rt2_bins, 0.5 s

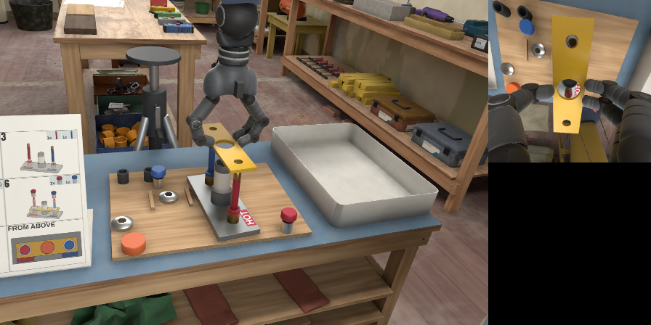R 744 -22 178, 0 1 -100, -27 -96 -1, 47, tips 0 -37 161, 15 32 161, -15 32 160. Camera 131 467 582, 65 -58 -50, -62 -78 9

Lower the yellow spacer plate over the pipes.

0 128 126 118 128 128 128 202 128 128 128 128 128 128 128 128 128
